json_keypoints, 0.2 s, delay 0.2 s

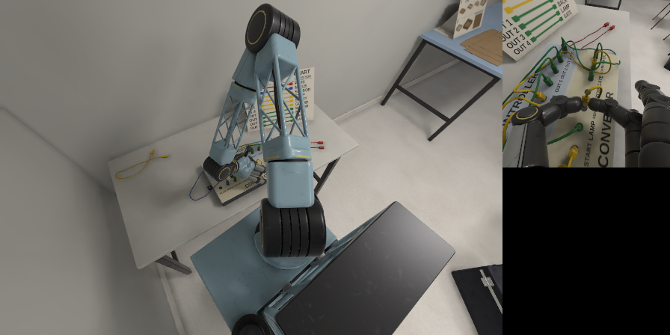R 431 -199 100, 6 -74 -67, -100 -7 0, 7, tips 0 -18 158, 30 94 177, 0 13 160, -30 94 176. Base. Head -37 58. Camera -4 161 970, 42 -32 -85, -60 -80 0
{"arm": {"points": [424.6, -110.1, 181.0, 444.8, -197.8, 100.4, 417.7, -199.8, 100.4], "thumb": [0.0, -17.7, 157.7], "index": [30.3, 93.9, 176.7], "middle": [0.0, 12.7, 160.3], "ring": [-30.3, 94.1, 176.2]}, "base": [0.0, 0.0, 0.000], "head": [-0.646, 1.009]}

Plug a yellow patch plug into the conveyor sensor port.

{"arm": {"points": [423.9, -110.0, 172.7, 440.9, -197.6, 91.9, 420.9, -199.1, 91.8], "thumb": [0.0, -11.4, 154.6], "index": [30.3, 94.0, 176.7], "middle": [0.0, 0.8, 154.2], "ring": [-30.3, 93.2, 176.2]}, "base": [-0.1, 0.0, 0.001]}
